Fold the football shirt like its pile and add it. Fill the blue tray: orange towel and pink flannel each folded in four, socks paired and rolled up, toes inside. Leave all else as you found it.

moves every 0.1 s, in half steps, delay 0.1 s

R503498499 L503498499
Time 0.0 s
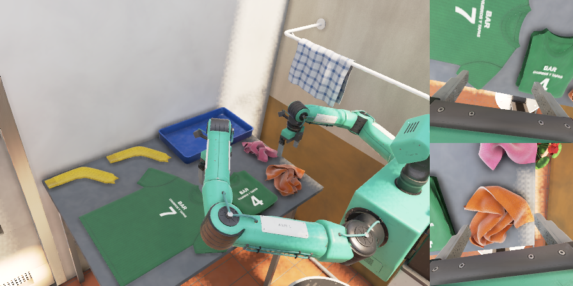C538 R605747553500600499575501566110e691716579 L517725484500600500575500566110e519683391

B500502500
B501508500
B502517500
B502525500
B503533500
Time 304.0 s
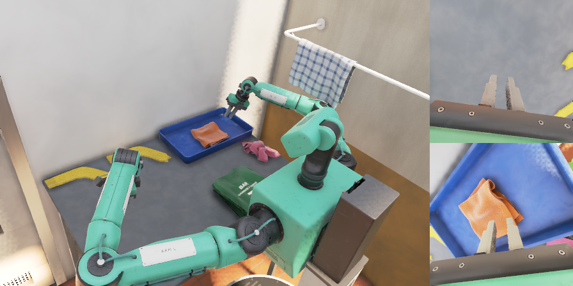C538 R539751624462592504591537518018e643708580 L439737458488598513465484592017e447691358

R505476455501522489500
R503478451501520489500
R502482453500518488500
R498486455500516491500
R497490464501514494500
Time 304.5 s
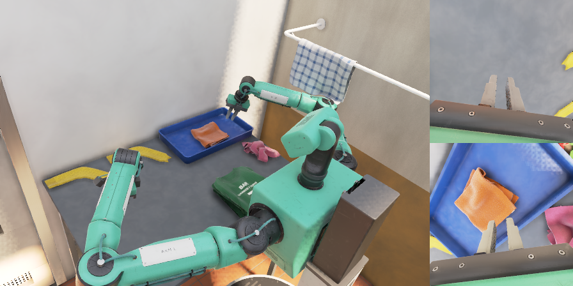C538 R539746611473596511596527501018e644703580 L439737458488598513465484592017e447691358

R499494474500510496500
R500496484
hold
hold
hold
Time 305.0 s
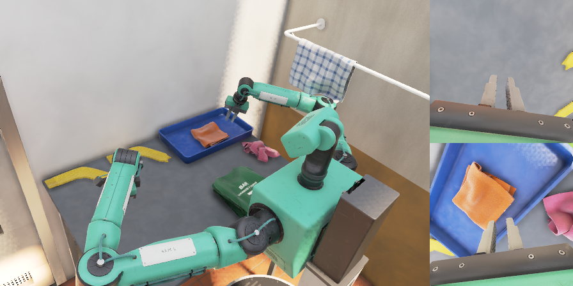C538 R539745606476596513597524495018e643702580 L439737458488598513465484592017e447691358

hold
hold
hold
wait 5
R514498487498508499518
R527498476497516498500
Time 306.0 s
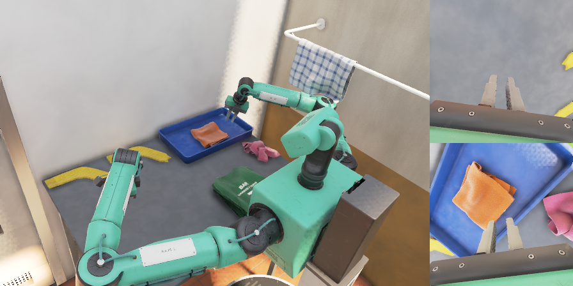C538 R539745606477596513597524494022e644702580 L439737458488598513465484592017e447691358

R542500466496522500500
R552502461496528500500
R556504458496530500500
R554506457494530499500
R553508459494530499500
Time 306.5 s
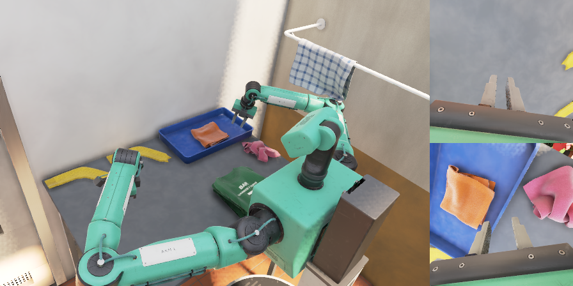C538 R550745597480597514594523473036e653702578 L439737458488598513465484592017e447691358

R552508461494530499500e541498489
R554510462494530499500e539498488
R554512462494530499500e537502487
R554514462494530499500
R553514463494530499500
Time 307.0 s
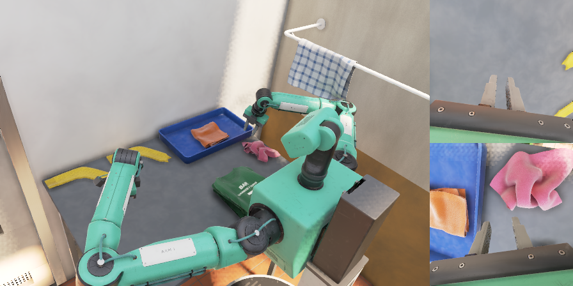C538 R566749586486598514580520444036e668703574 L439737458488598513465484592017e447692358

R550516464496530500500
R550518464496530500500
R552526465497526498500
R550532469498522499500
R545536473500520500500
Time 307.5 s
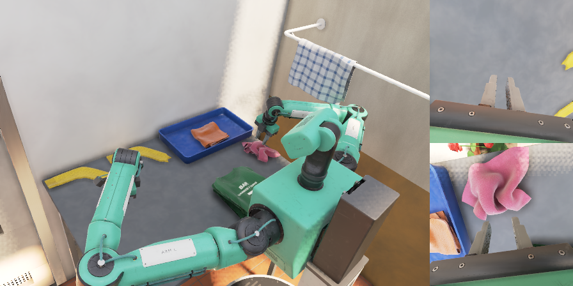C538 R578754577490599513564517425036e677705570 L439737458488598513465484592017e447692358

R539536476500518500500
R531530481499514502500
R523522488499510502500
R511512493
hold
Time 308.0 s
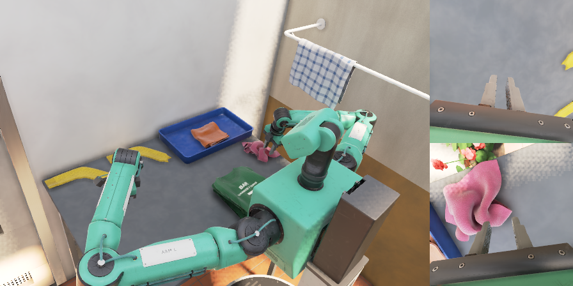C538 R588763572491599514551517416036e686707564 L439737458488598513465484592017e447692358

R501498498
hold
hold
hold
hold
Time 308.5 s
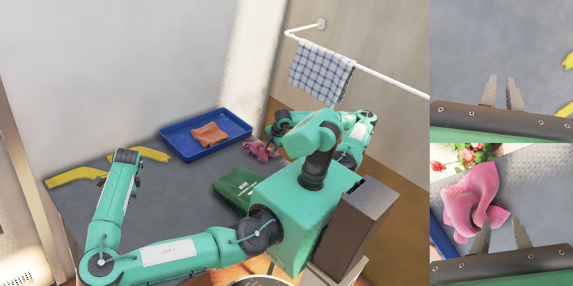C538 R588763571491599514551517416036e687707564 L439737458488598513465484592017e447692358

hold
hold
hold
hold
hold
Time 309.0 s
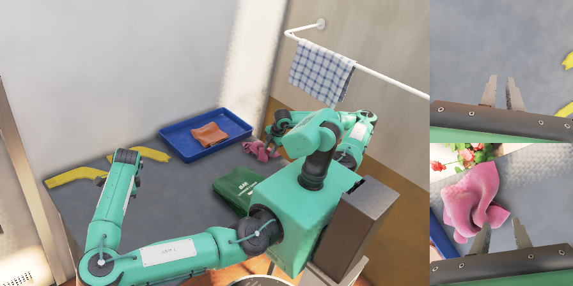C538 R588763571491599514551517416036e687707564 L439737458488598513465484592017e447692358

hold
hold
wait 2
R502498501
R502498504 B499502500
R503498506 B498504500
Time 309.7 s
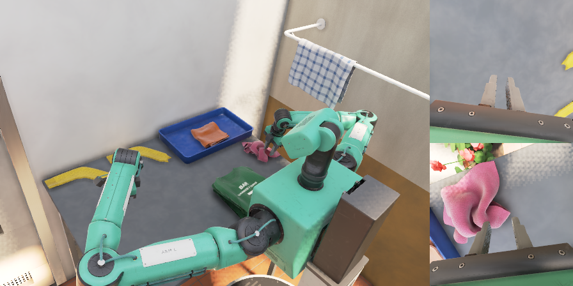C538 R588763571491599514551517416036e687707564 L439737458488598513465484592017e447692358

R503498506 B497505500
R504498509 B496505500
R505498515 B496507500
R508498518 B495508500
R507498520 B494509499
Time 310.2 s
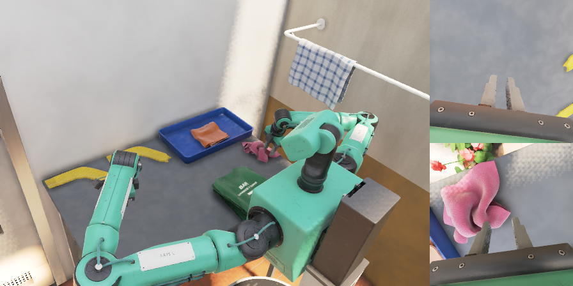C538 R588763572491599514551517416036e686707559 L438737455488598513465484592017e446692354

R507498520 B494510499
R509498521 B493511500
R508498526e500494500 B493512500
R510498527e500492500 B492513500
R509498528 B492513500
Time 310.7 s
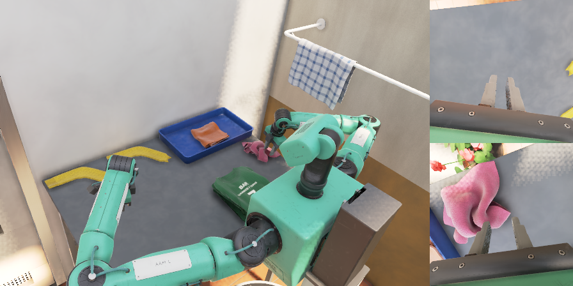C538 R588763572491599514551517416036e686707553 L436737449488598513466484592017e444692349

R507498527 B492513500
R509498528 B492513499
R510500531 B491514499
R511498529 B491514500
R509496528 B492514500
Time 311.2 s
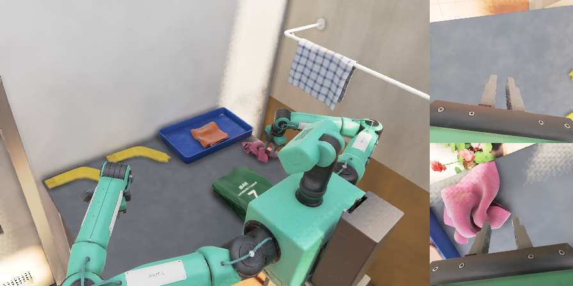C538 R589763572491599514551517416036e685706544 L434737441488598513466484593017e441691341

R509498528 B492514499
R509500528 B492514499
R509498528 B492513500
R510498527 B492512500
R508498526 B492511500
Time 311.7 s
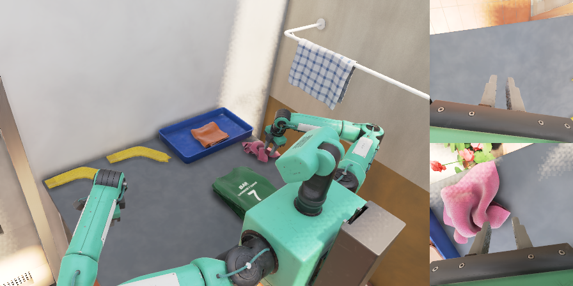C538 R588763572491599514551517416036e682706534 L431737432488598513466484593017e438691331

R508498523 B493511500
R507498520 B494510500
R505498519 B495509499
R506498517 B495508500
R505500515 B495507500
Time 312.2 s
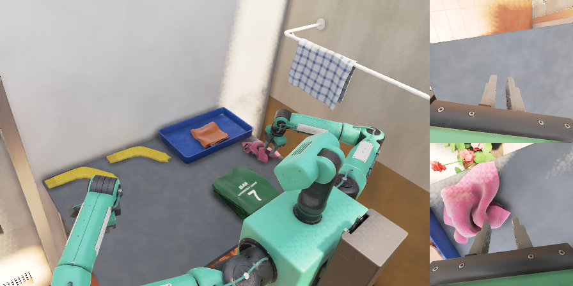C538 R588763571491599514551517416036e680706529 L429737426488598513466484593017e437691326

R506498510 B496506500
R505498507 B497505500
R503498506 B498504500
hold
R502498501
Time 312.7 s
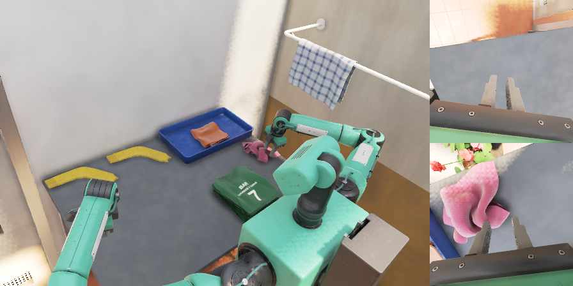C538 R588763571491599514551517416036e679707526 L428737423488598513466484593017e436691323

hold
hold
hold
hold
R506498501500494500500
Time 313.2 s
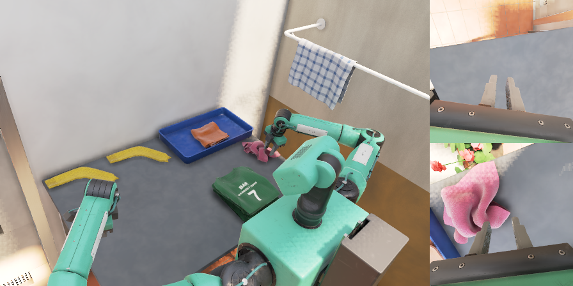C538 R588763571491599514551517416036e679707526 L428737423488598513466484593017e435691323

R510498506498486499500
R516498509499478497500
R519498511499472497500
R521500512497470498500
R523500513497470498500
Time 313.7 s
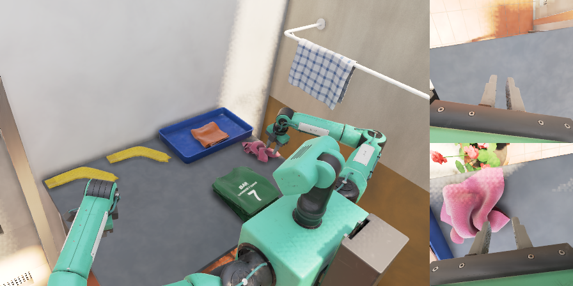C538 R592763574490599511568514428036e680707525 L428737423488598513466484593017e435691323

R521500512499470497500
R520500514499470497500
R522500515498470496500
R522502515498472496500
R522502515498472496500
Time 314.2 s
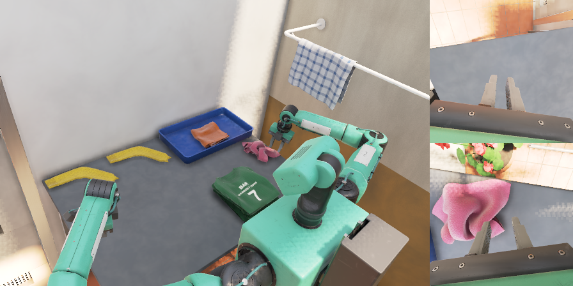C538 R598764578491599506584511448036e681707524 L428737423488598513466484593017e435691323

R523502516499470497500
R521504516499470497500
R521508516498472496500
R519518515499474495500
R518524513500478496500
